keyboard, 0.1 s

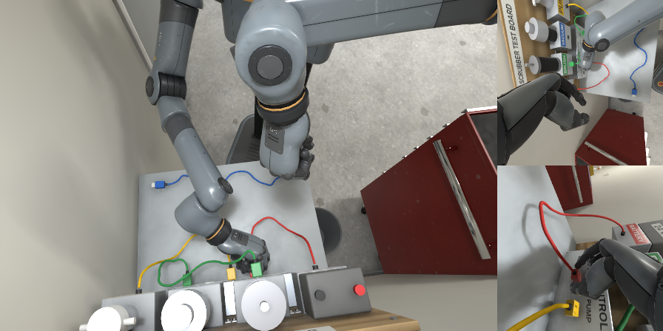R 7 732 9, 12 76 -64, 98 -18 -3, 16, tips 16 24 123, 25 69 125, 6 44 74, -13 40 66. L 90 430 191, 62 76 20, 39 -52 76, 6, tips 17 -30 124, 25 -63 125, 6 -43 75, -13 -40 67. Base. Camera 792, -1 93 37, 100 1 0

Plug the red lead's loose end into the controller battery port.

R> w1 thumb 0 -1 0 index -1 2 0 L> f1
